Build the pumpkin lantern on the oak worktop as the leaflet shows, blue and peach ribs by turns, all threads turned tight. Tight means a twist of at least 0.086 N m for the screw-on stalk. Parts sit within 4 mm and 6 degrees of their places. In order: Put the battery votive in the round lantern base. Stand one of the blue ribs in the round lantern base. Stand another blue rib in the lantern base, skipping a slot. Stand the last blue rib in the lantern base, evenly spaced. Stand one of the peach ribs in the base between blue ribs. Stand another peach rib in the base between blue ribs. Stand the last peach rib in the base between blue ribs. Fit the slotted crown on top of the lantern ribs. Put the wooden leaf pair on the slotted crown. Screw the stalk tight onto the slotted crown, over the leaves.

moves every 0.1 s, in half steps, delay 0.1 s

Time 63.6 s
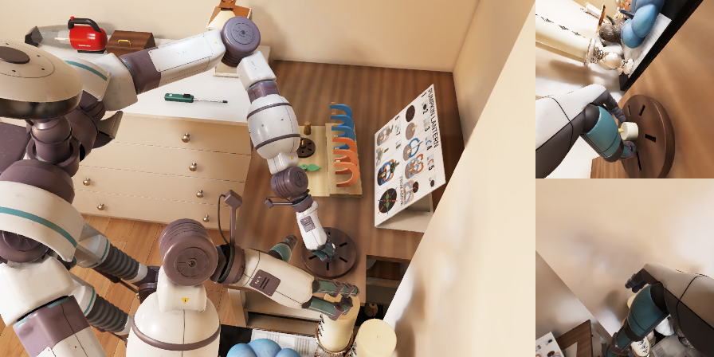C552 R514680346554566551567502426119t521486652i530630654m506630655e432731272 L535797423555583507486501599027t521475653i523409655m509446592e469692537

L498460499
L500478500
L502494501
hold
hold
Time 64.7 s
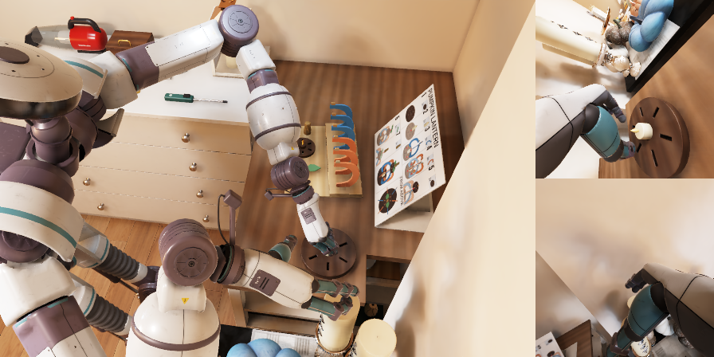C552 R514680346555566551567502426119t521486652i530630654m506630655e432731272 L536789423555583507486501599032t521478654i523404656m508446597e469684538

Lt501527496i509478497m501429541
Lt500516496i508487498m502454517
Lt500508498i505494499m502476501
Lm501490499
hold
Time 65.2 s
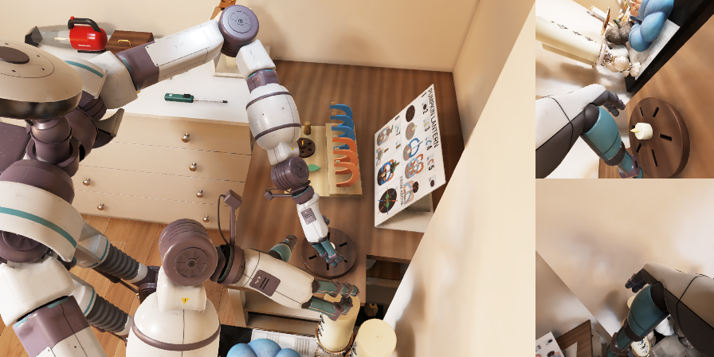C552 R514680346555566551567502426119t521486652i530630654m506630655e432731272 L536789423555583507486501599118t521513652i533371654m509377655e469684537

hold
L500472504t500499500i500501500m500501500
L501444512502500501500t500496501i500504501m500505500
L506422531500502504500t500493501i500507500m500508500e489398506
L509422552500502509500t500491501i500509500m500510500e479374508
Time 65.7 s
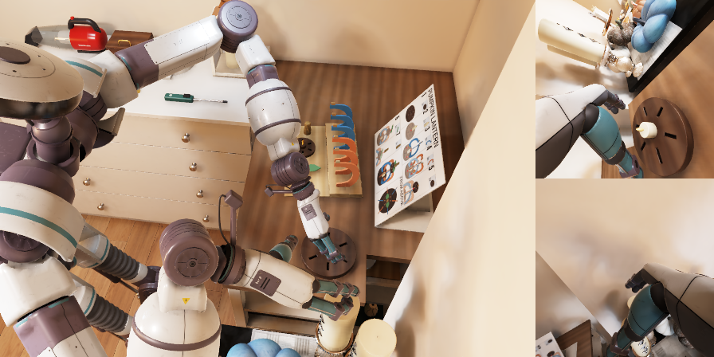C552 R515680346554566551567502426119t521486652i530630654m506630655e432731272 L536783425555583507486501599119t521513652i534372654m509372654e468679539

L515430575501502512500t500489501i500510500m500511500e468374512
L515446583501504513500t500489500i500510500m500511500e468380503
L514468567501502512500t500489500i500510500m500511500e481406489
L514480543t500489500i500510500m500511500
L507490527502500505500t500489500i500511500m500511500e497452481
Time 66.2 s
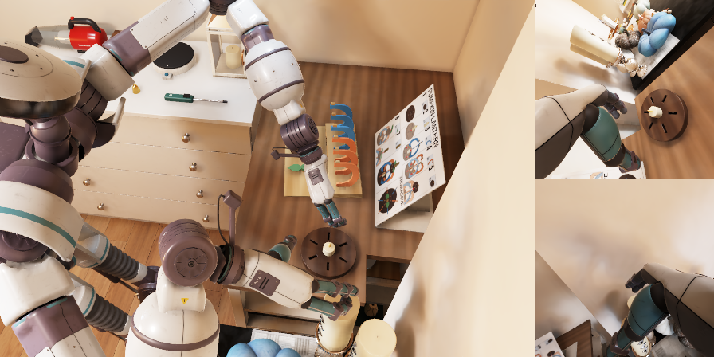C552 R514680346555566551567502426119t521486652i530630654m506630655e432731272 L538767442548587505489500599088t521496653i534388654m509389654e461651540

L506490525t500489500i500511500m500511500e494464489
Re500500500 L506490527501500503500t500490500i500511500m500511500e490482502
L503496528500500504500t500490500i500511500m500511500e488510523
L506494527500500504500t500491500i500511500m500511500e483532538
L512484532500502504500t500491500i500511500m500511500e473544551
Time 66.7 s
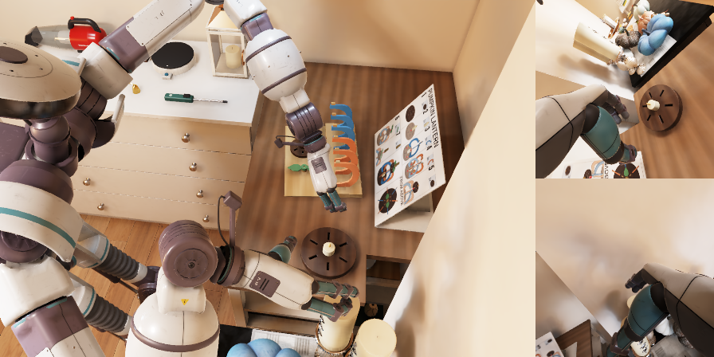C552 R514680346554566552567502426119t521486652i530630654m506630655e431731272 L539766449545589506489499599055t521481653i534405655m509406654e459645541

L509492559500502509500t500491500i500511500m500511500e454592583
L516478586500504511500t500490500i500505500m500505500e438612595
L519478609501504513500t500491500i500505500m500505500e439592578
L520484612500504515500t500499500i500502500m500502500e453562551
L523486606501504513500t500501500i500501500m500501500e462538536
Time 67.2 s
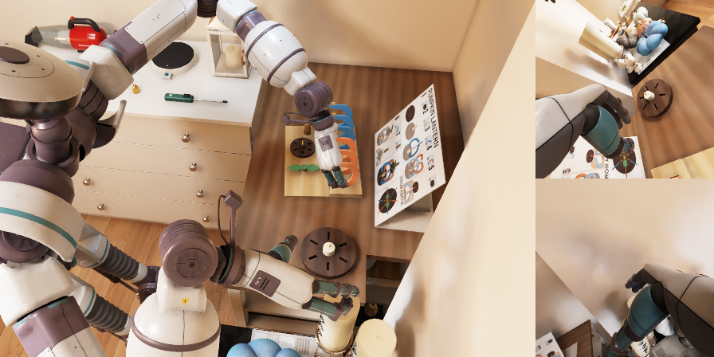C552 R514679346555566551567502426119t521486652i530630654m506630655e432731272 L543761467538592505491498600028t521467653i534418655m509419655e446665559

L523486605501504513500t500498500i500501500m500501500e472524525
L523486605501504513500t500495499i500502499m500502499e483514514
L522488608500504515500t500498500i500501500m500501500e492512508
L524488609500504515500t500499500e499510502
L524488609502504514500e506506496
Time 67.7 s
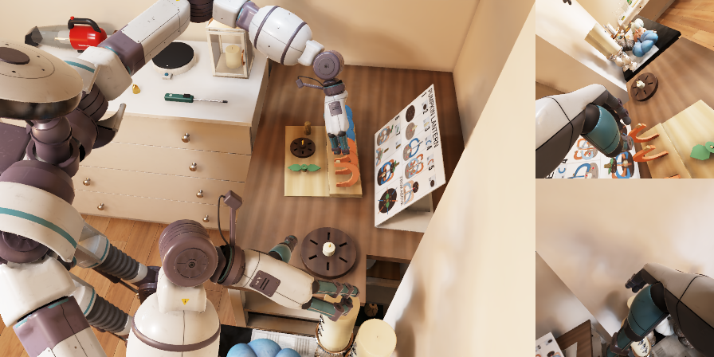C552 R514680346555566551567502426119t521486652i530630654m506630655e432731272 L548757495526597503496498600022t522464653i534421654m509422654e439672566

L524488607502504514500t500499500e513504490
L523490606502502514500e519504487
L523496606502502514500e529506480
L524498609502504514500e539506471
L524504609502504516500e550510461
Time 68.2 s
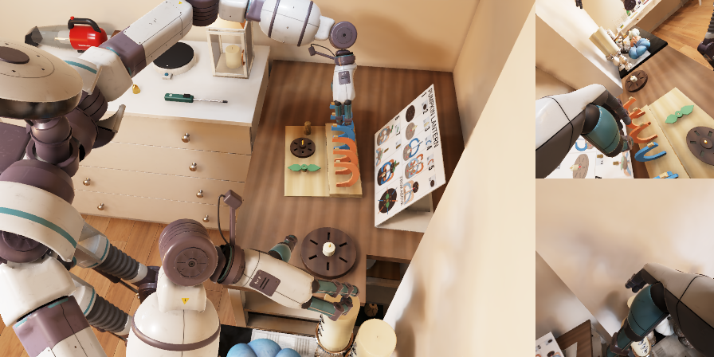C552 R514680346555566551567502426119t521486652i530630654m506630655e432731272 L552754524514599501500499600022t522464653i534421655m509421654e442675564

L524514607502504514500
L525522596503504512500
L520534583503502512500
L513544558504502511500
L508548532
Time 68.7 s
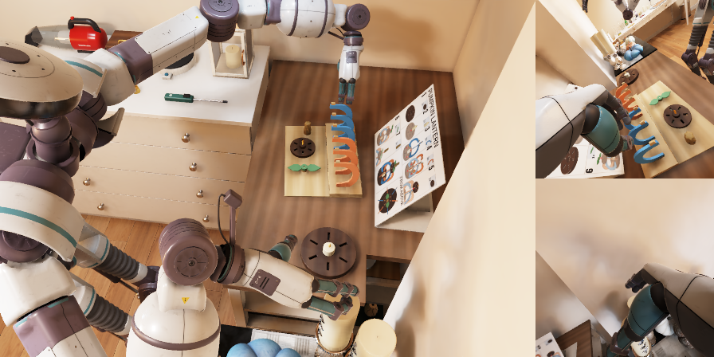C552 R514680346555566551567502426119t521486652i530630654m506630655e432731272 L557757550502600498504501600022t522463653i534421655m509421654e457683552

L504536511e518532480
L503516503
hold
L501500498
hold
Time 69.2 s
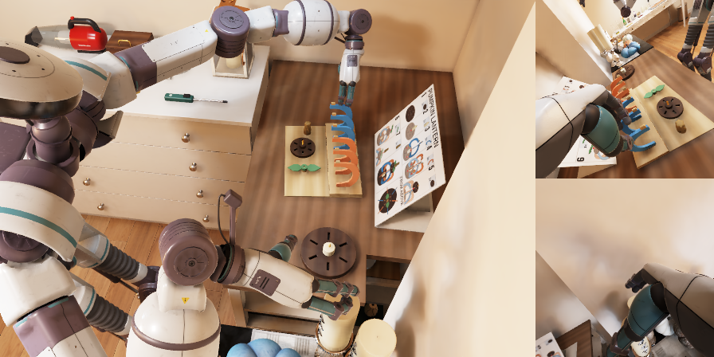C552 R514679346555566551567502426119t521486652i530630654m506630655e432731272 L558764555500600500505500600022t522463653i534421655m509421654e462690545

hold
L500514500
L496536498
L495550498500498500500t500496500i500504500m500504500
L498548499t500495500i500505500m500505500
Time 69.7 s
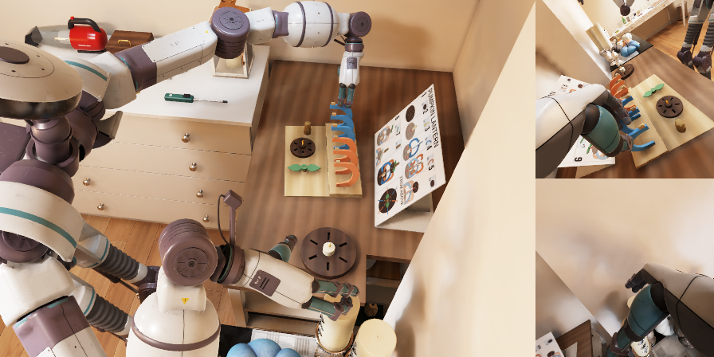C552 R514680346555566551567502426119t521486652i530630654m506630655e432731272 L557768555500600501505499600022t522463653i534421655m509421654e462692545

L500534500t500495500i500505500m500505500
L500518500t500495500i500505500m500505500
L500504500503500499500t500496500i500505500m500505500
Lt500496500i500505500m500505500
Lt500495500i500506500m500505500
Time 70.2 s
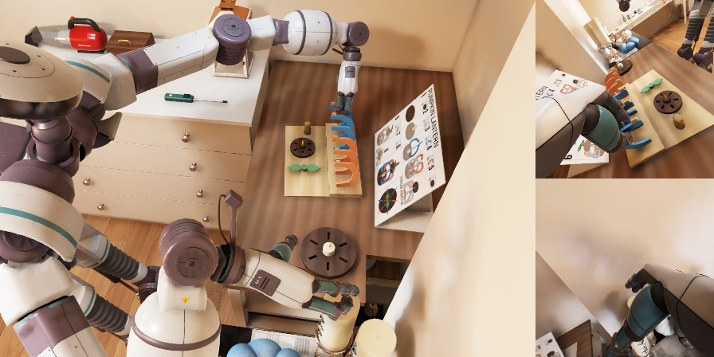C552 R514680346554566551567502426119t521486652i530630654m506630655e432731272 L557775554500600501504499600008t522456653i534428655m509429655e462696545

Lt500495500i500506500m500505500
Lt500498499i500501499m500501499
Lt500494497i499502498m500502498
Lt501489496i498503498m500504497
Lt501487496i498505498m500505497
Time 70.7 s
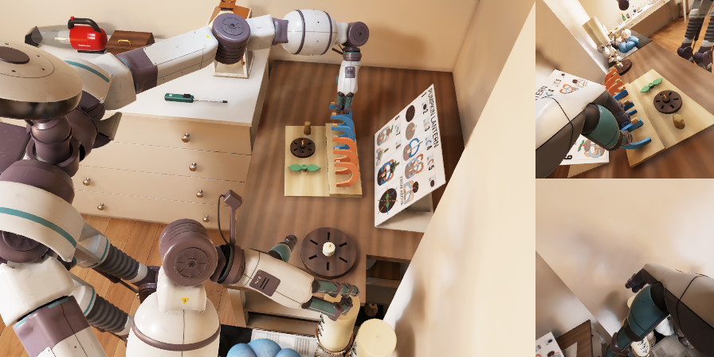C552 R514680346554566551567502426119t521486652i530630654m506630655e432731272 L557775554500600502504498600003t522455653i534431655m509432655e462695545

hold
L499498502t501489497i499506498m499505498
hold
hold
L500496500
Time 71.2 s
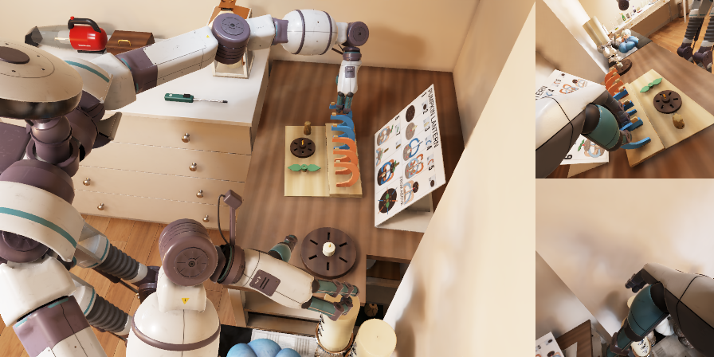C552 R514680346555566551567502426119t521486652i530630654m506630655e432731272 L557775555500600502504498600002t522453653i533431654m509432654e462695545

L500474500
L500444500
L499412497498498499500e482446525
L498392490498496499500e475436531
L495380482500490500500e464432541
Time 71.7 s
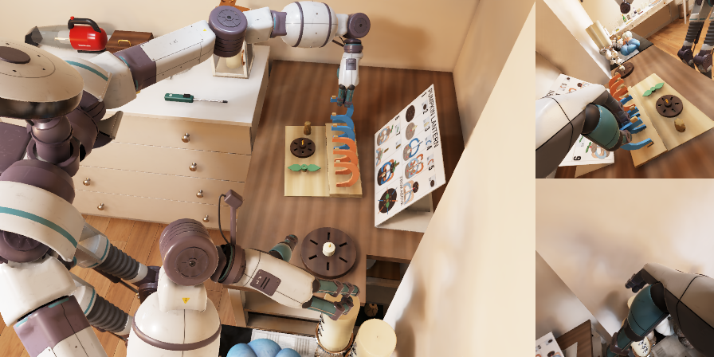C552 R515680346554566551567502426119t521486652i530630654m506630655e432731272 L557765554500600501503499600002t522453653i533431654m509432654e459689549

L492382470500482500500e454436549
L487388455500472500500e435438557
L484398438500462500500e426446559
L477420420498450499500e411458563
L472444405499442497500e410470560
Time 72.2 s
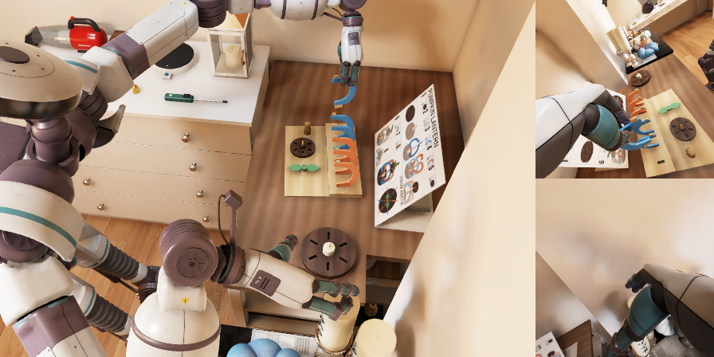C552 R514679346554566552567502426119t521486652i530630654m506630655e432731272 L555735545500600503483497598002t522453653i533431654m509432654e445672562

L469468397497438497500e418478551
L470488395497438497500e433482538
L474506401497442497500e448488527
L475516408497446497500e464486517
L477522413496450498500e478484510
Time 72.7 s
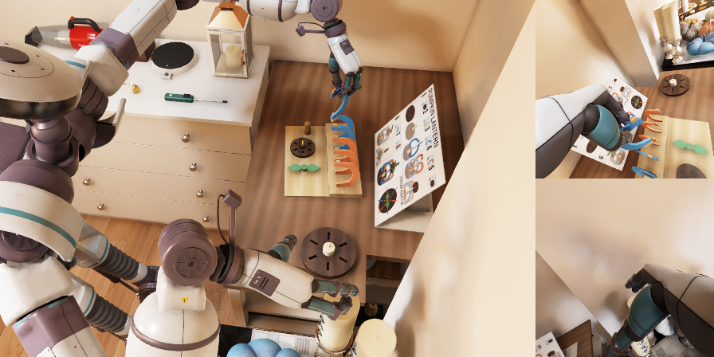C552 R514679346555566551567502426119t521486652i530630654m506630655e432731272 L548727519500600503434498575001t522453653i533431654m509432654e426665573

L479518419497452497500e491478500
L476530421499454497500e504486495
L479526420499454497500e516498494
Re504502502 L479526420499452497500e527510488
L479526420499450497500
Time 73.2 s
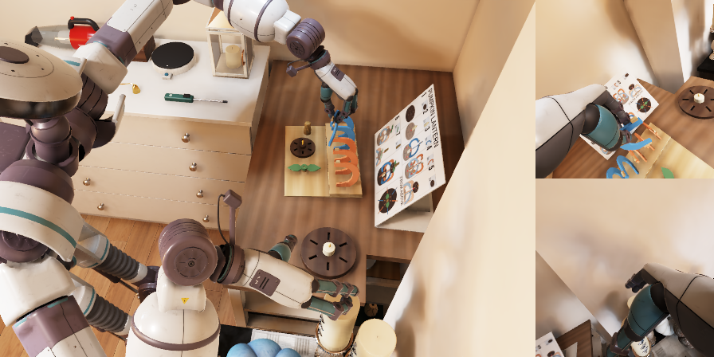C552 R514680346555566551567502426119t521486652i530630654m506630655e432731272 L541733497501600502408500540001t522453653i533431654m509432654e425661573

L479524414499448497500
L475528408498446499500
L474532401499442497500e588484436
L472536396501438498500e606482414
L472540391501436498500e617484395
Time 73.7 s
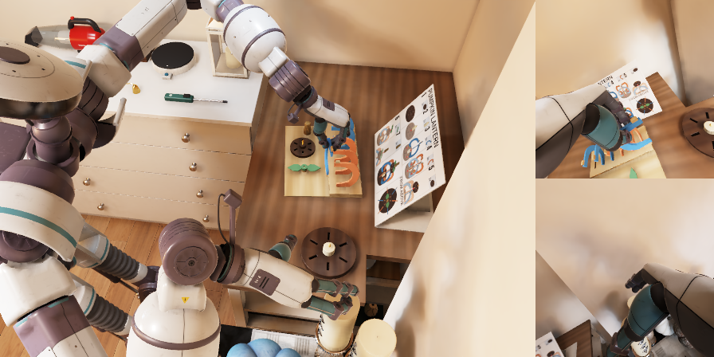C552 R514679346555566551567502426119t521486652i530630654m506630655e432731272 L535740474502600501400502492001t522453653i533431654m509432654e440660563

L470546390500436500500e621496376
L472548391500436500500e617508366
L470556395500436500500e610524356
L471566404500440500500e595538361
L478570418500450500500e574550378
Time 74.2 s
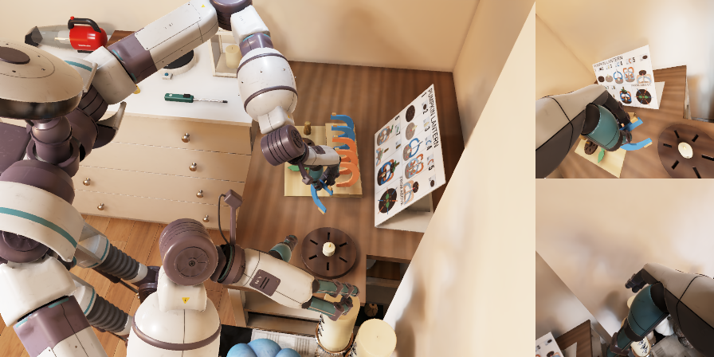C552 R514680346554566551567502426119t521486652i530630654m506630655e432731272 L528752446503600501421503439001t522453653i533431654m509432654e470661532

L484570443502466501500e551550411
L492558470502482501500e527538449
L495536491
L497516501
hold
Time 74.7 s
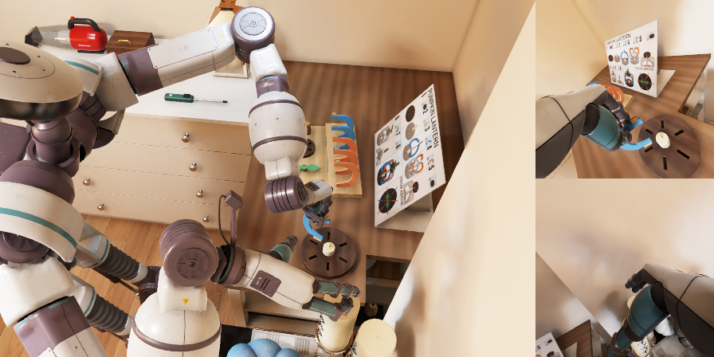C552 R515679346555566551567502426119t521486652i530630654m506630655e432731272 L524767432503600503441504420001t522453653i533431654m509432654e482671512

hold
hold
hold
L500502500
L495510502499502502500
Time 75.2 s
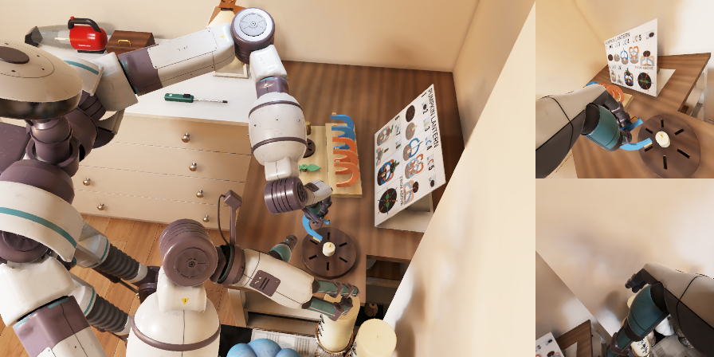C552 R514680346554566551567502426119t521486652i530630654m506630655e432731272 L524768433503600502440504420001t522453653i533431654m509432654e482672512

L489516504499504502500
L489514504
hold
hold
hold
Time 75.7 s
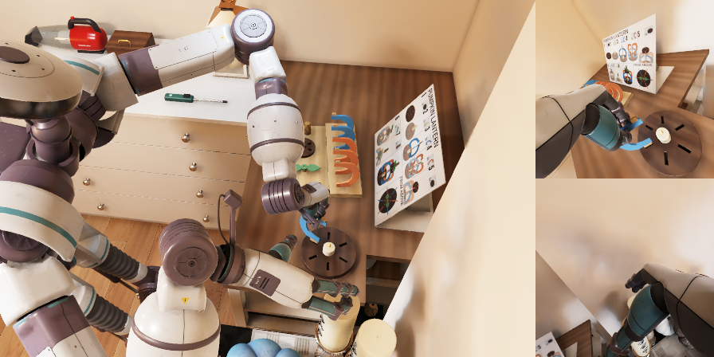C552 R514680346555566551567502426119t521486652i530630654m506630655e432731272 L523771433502600502439503421001t522453653i533431654m509432654e482673513

L500502500498502499500
L499508502
L497510503496502498500
L497512501
L500510500
L500512500
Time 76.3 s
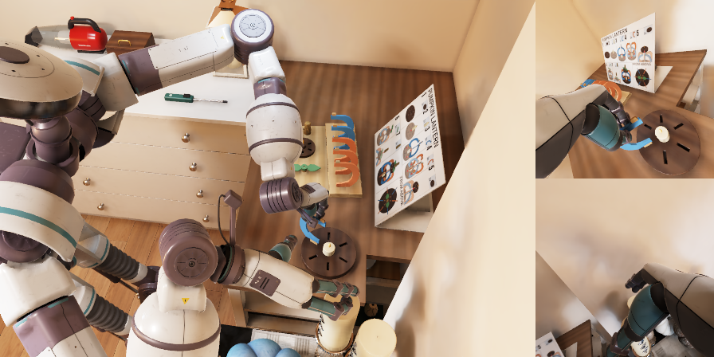C552 R514680346554566551567502426119t521486652i530630654m506630655e432731272 L522772433503600500438502422001t522453653i533431654m509432654e481675515

L500512500
L500512500e502500495
L500512500
L500510500
L500506500
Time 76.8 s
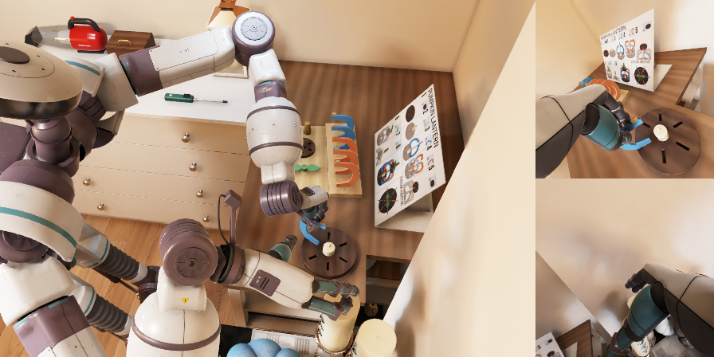C552 R514680346554566551567502426119t521486652i530630654m506630655e432731272 L522776433503600500438502422001t522453653i533431655m509432654e482676514

L500500500
hold
hold
hold
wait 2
Lt501493498i500503499m500504498
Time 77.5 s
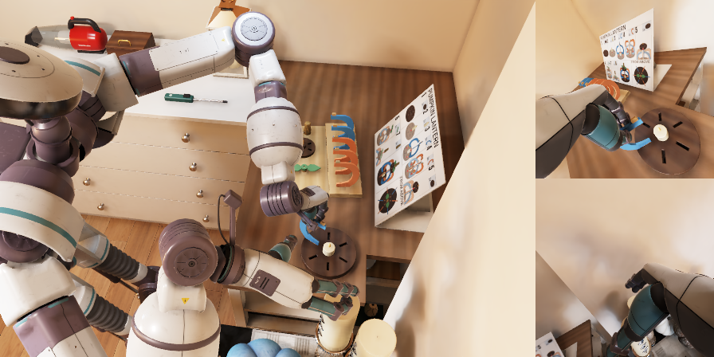C552 R514680346555566551567502426119t521486652i530630654m506630655e432731272 L522776433503600500438502422002t522454653i534431655m509432654e482676514

Lt500498500i500501500m500501500
Lt500501500i500499500m500499500
hold
Lt500501500i500499500m500499500
Li500499500m500499500
Lt500504500i500496500m500496500
hold
Lm500496500
Lt500501500
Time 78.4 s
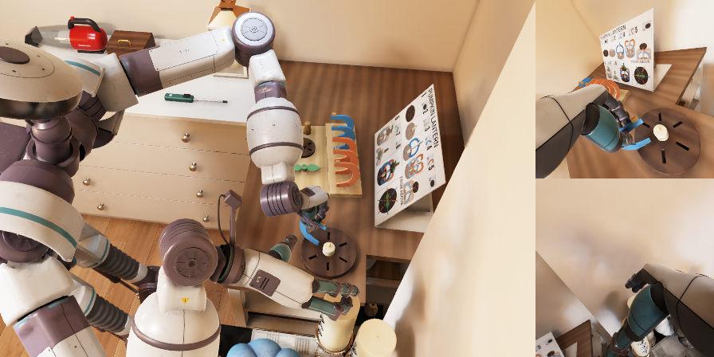C552 R514680346554566551567502426119t521486652i530630654m506630655e432731272 L522776433503600500438502422010t521458653i534427655m509427655e482676514

L500492500i500498500m500498500
L499470502t500504500i500495500m500495500
L503448512500498500500
L516442542500492500500e480464535
L527450571499488502500e471466555
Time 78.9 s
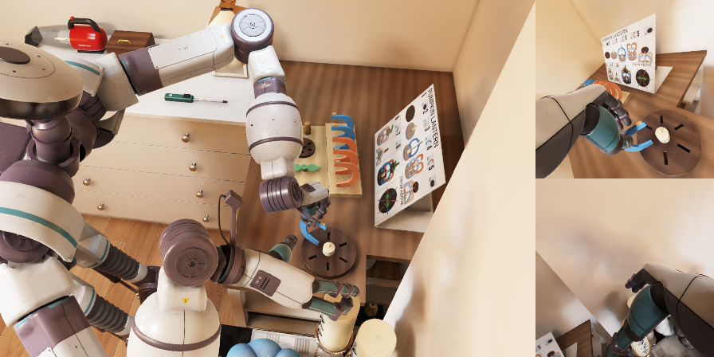C552 R514680346554566551567502426119t521486652i530630654m506630655e432731272 L523770434503600500438502421019t521462653i534422655m509422655e481673516

L533464589499484502500e466478561
L536478597501482503500e467490560
L539480599500480500500e467492555
L537488598500480500500e466494553
L536488597502482501500e468498547
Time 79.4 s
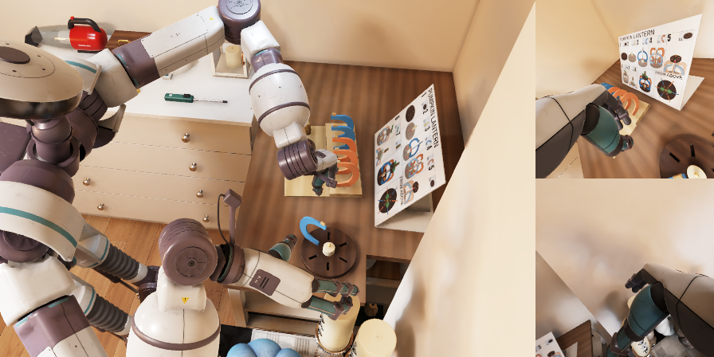C552 R514680346554566551567502426119t521486652i530630654m506630655e432731272 L531761457502600500451501413022t521463653i534421655m509421655e472668531

L536490597502482501500e471500542
L535500599500480500500e471506540
L539492599501480498500e470498537
L537494598500482500500e476500529
L536502597502482501500e479506528
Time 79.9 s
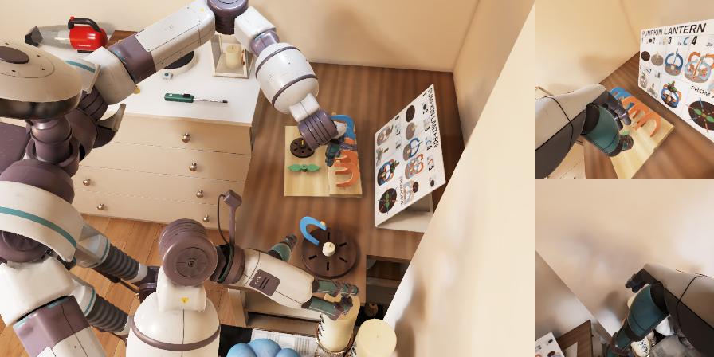C552 R514679346555566551567502426119t521486652i530630654m506630655e432731272 L541758483502600500467501406022t521463653i534421655m509421655e463667543

L537498598500480500500e480506524
L537500600500480500500e481508522
L537502598501482498500e486508516
L536510597503482499500e491510511
L534516592502482501500e498514505
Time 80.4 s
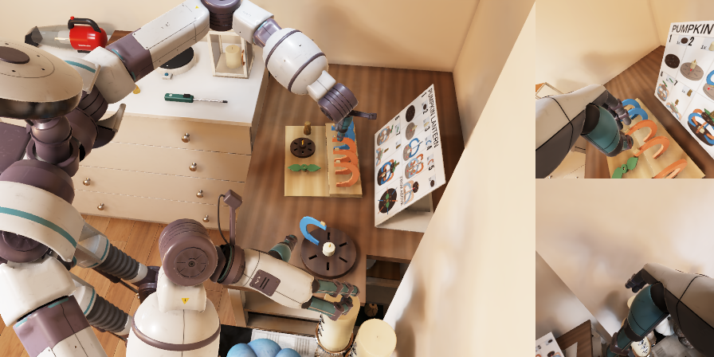C552 R514680346554566551567502426119t521486652i530630654m506630655e432731272 L550759509501600500484500401022t521463653i534421655m509421655e458669549

L529524578502484501500e502516501
L520530553501490498500
L513528525501496498500
L503520508
hold
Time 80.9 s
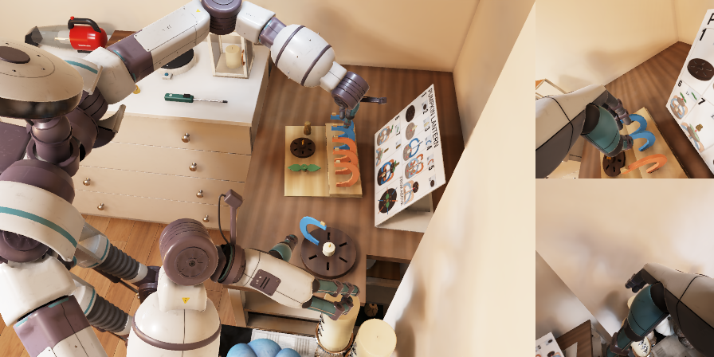C552 R514680346554566551567502426119t521486652i530630654m506630655e432731272 L556765527500600500495500400022t521463653i534421655m509421655e458673550

hold
hold
L493522501
L489542504503498499500t500497500i500502500m500502500
L491548505t500493500i500505500m500505500
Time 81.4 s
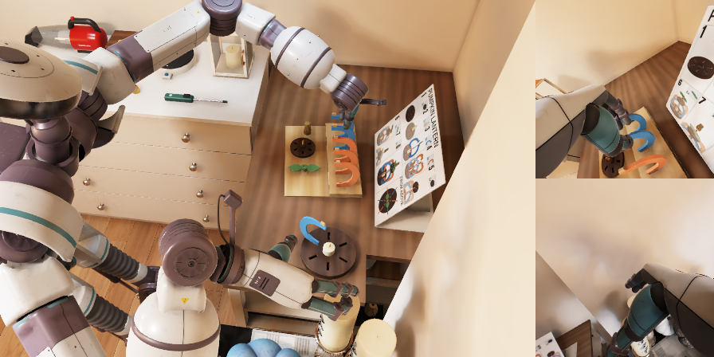C552 R514679346555566551567502426119t521486652i530630654m506630655e432731272 L556767527501600501495501400022t521463653i534421655m509421655e458674550

L497540503i500506500m500505500e507512494
L500524500t500494500i500506500m500505500
Lt500495500i500506500m500505500
L500500500t500495500i500506500m500505500
Lt500495500i500506500m500506500
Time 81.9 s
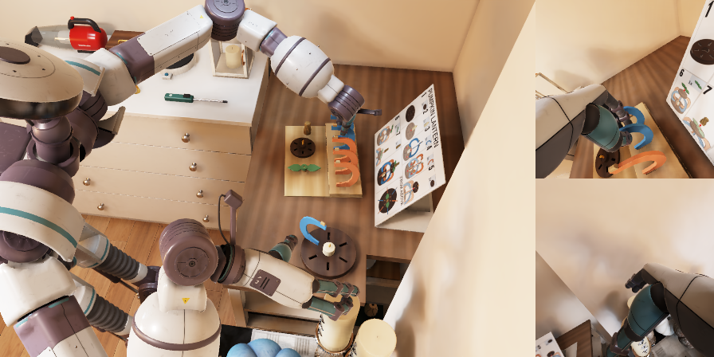C552 R514680346555566551567502426119t521486652i530630654m506630655e432731272 L555775528501600502496502400007t521455654i534429655m509428655e459678549

Lt500499499i500502499m500501499
Lt500494497i499503498m500502498
Lt501489496i499504498m499503498
Lt501487496i498505498m499505498
L500496500i499506498
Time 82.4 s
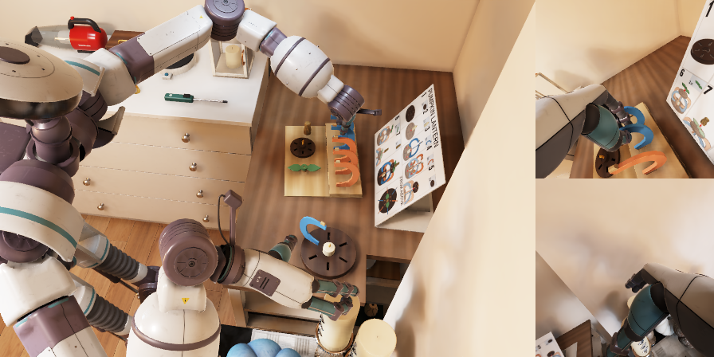C552 R514680346554566551567502426119t521486652i530630654m506630655e432731272 L555775528501600502496502400002t521453653i534431655m509430654e459678549

L498472499
L498444499i499506498
L499412497e484460512
L499394493499502502500e485450509
L498380484499506502500e483448510
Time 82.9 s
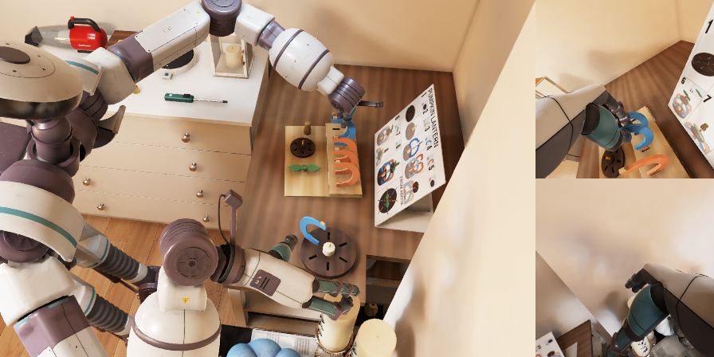C552 R514680346554566551567502426119t521486652i530630654m506630655e432731272 L555765528501600502496502400001t521452653i534431655m509430654e457673551

L494382473500510500500e483452508
L492388455500518500500e485450504
L489398436499526502500
L483430411499534502500
L480458393500540500500e502474490
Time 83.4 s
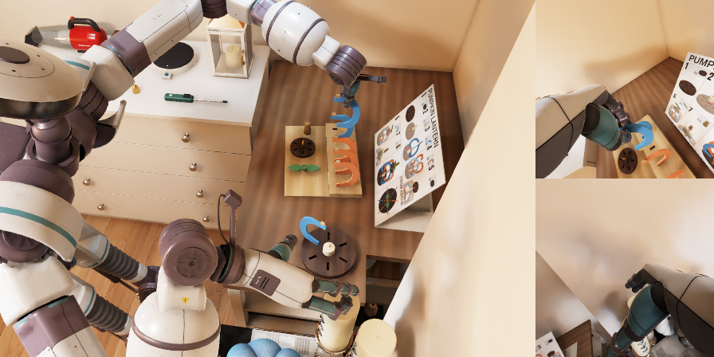C552 R514680346554566551567502426119t521486652i530630654m506630655e432731272 L553735518501600501483501402001t521452653i534431655m509430654e453660552

L479482381500546500500e510476483
L478490377500548500500e513482482
L478494378500548500500e515488481
L478492378497546501500e520492476
L478492378497546501500e520490474
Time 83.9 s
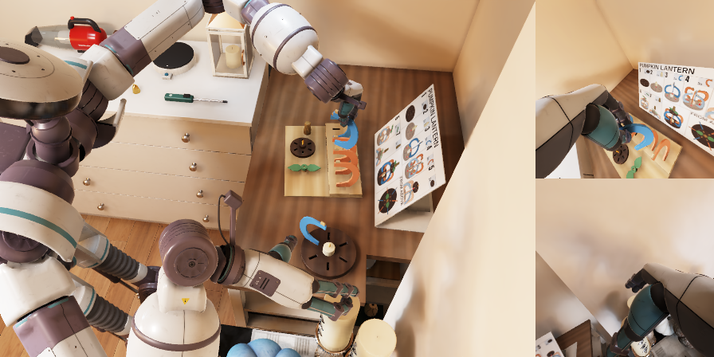C552 R514680346554566551567502426119t521486652i530630654m506630655e432731272 L547728487502600502445503417001t521452653i534431655m509430654e455654548

L478496378498548499500e522488470
L478496377498548499500e526492466
L477498376500548500500e527492464
L478502378500548500500e529494460
L478508378498548499500e529498458
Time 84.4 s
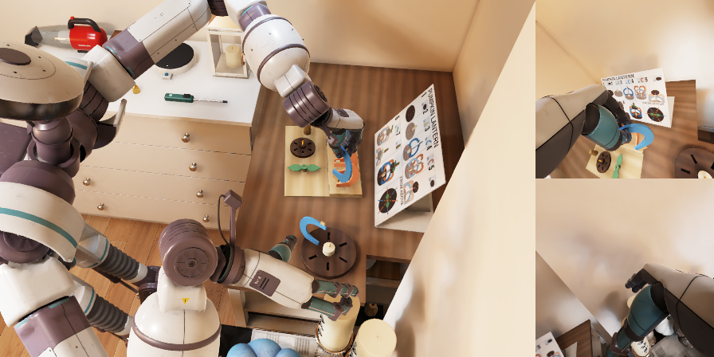C552 R514680346554566551567502426119t521486652i530630654m506630655e433731272 L541727455502600502415503448001t521452653i534431655m509430654e462652540

L477530380497546501500e535512456
L480538384498544499500e536516455
L481560395498540499500e537530457
L485576406498536499500e537540457
L488598424497530501500e535554461
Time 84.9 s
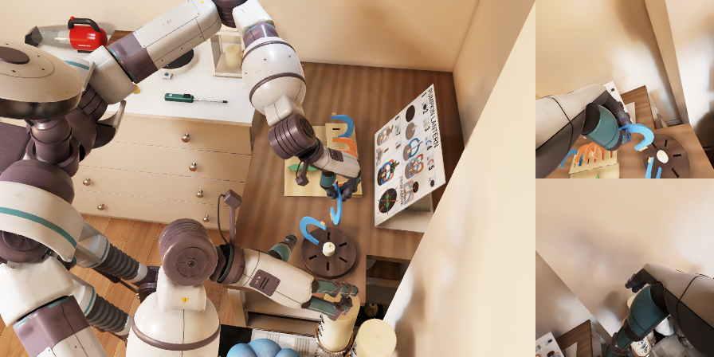C552 R514679346555566551567502426119t521486652i530630654m506630655e432731272 L536734424503600501401503487001t521452653i534431655m509430654e471654527

L491606441497524501500e530558467
L494610464498514499500e525562474
L497604481498508499500e519560482
L499584493e511550490
L499560497e507536494
